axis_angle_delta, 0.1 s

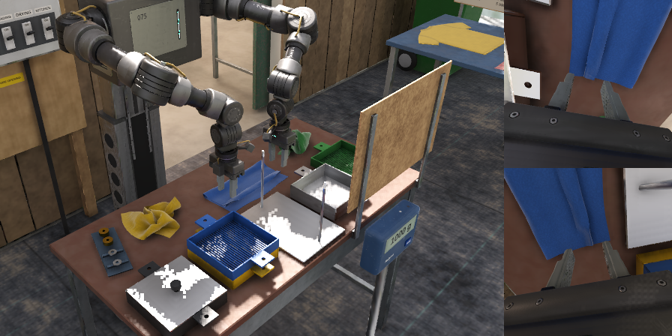R 512 -69 65, 0 0 -100, 100 0 0, 44. L 509 176 64, 0 0 -100, -100 -1 0, 43. Base. Camera 1514 -995 1049, -58 60 -55, 72 70 1

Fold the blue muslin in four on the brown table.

right position: 0.0 0.0 0.2; rotation: -0.61 0.78 -0.15 0.1
left position: 0.1 0.0 0.3; rotation: -0.15 -0.87 -0.47 0.1
base: 0.0 0.0 0.0
